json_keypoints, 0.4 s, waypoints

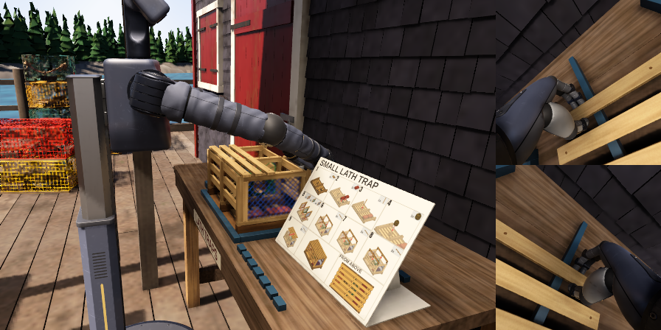R 729 -129 30, -5 -1 -100, 100 2 -5, 21, tips 15 28 124, 23 64 125, 6 64 125, -9 41 57, -21 41 52. L 722 145 30, -6 0 -100, -100 -2 6, 21, tips 15 -29 124, 24 -65 125, 7 -65 125, -10 -41 58, -22 -41 52. Base. Camera -2 -1225 545, 31 91 -27, 95 -32 2
{"right": {"points": [734.7, -128.6, 149.8, 708.4, -129.7, 30.9, 749.2, -128.8, 28.9], "thumb": [14.9, 28.4, 123.8], "index": [23.1, 64.1, 125.2], "middle": [5.8, 64.3, 125.0], "ring": [-9.4, 41.2, 57.1], "little": [-21.3, 40.5, 52.0]}, "left": {"points": [728.5, 145.0, 149.9, 701.5, 145.1, 31.2, 742.2, 145.9, 28.9], "thumb": [15.1, -28.9, 124.0], "index": [23.9, -64.8, 124.9], "middle": [6.7, -64.7, 125.3], "ring": [-9.5, -40.7, 57.7], "little": [-21.5, -41.0, 52.2]}, "base": [0.0, 0.0, 0.000]}

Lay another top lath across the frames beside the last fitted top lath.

{"right": {"points": [735.2, -128.4, 164.5, 716.2, -129.3, 45.3, 742.4, -128.8, 44.0], "thumb": [16.1, 47.4, 117.8], "index": [21.9, 54.9, 122.7], "middle": [5.8, 56.2, 121.5], "ring": [-10.4, 42.0, 56.4], "little": [-21.0, 40.5, 52.0]}, "left": {"points": [728.8, 145.2, 164.1, 709.1, 145.3, 45.1, 735.1, 145.8, 43.6], "thumb": [16.9, -47.7, 118.0], "index": [22.7, -56.8, 122.6], "middle": [5.6, -55.3, 121.4], "ring": [-10.1, -43.3, 55.4], "little": [-21.3, -41.4, 51.3]}, "base": [0.1, 0.0, 0.000]}
